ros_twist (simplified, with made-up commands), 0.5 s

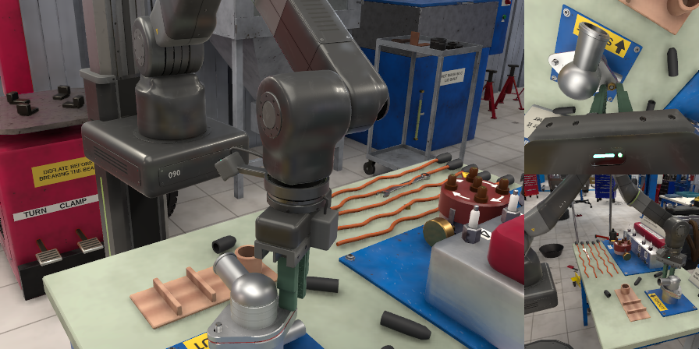R 637 -203 90, 0 0 -100, -39 92 1, 17. Camera 1006 -578 465, -69 61 -39, 66 75 1

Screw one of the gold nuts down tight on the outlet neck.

twist: {linear: {x: -0.002, y: 0.003, z: 0.002}, angular: {x: 0.00, y: 0.00, z: 0.56}}
gripper: {position: 0.017}
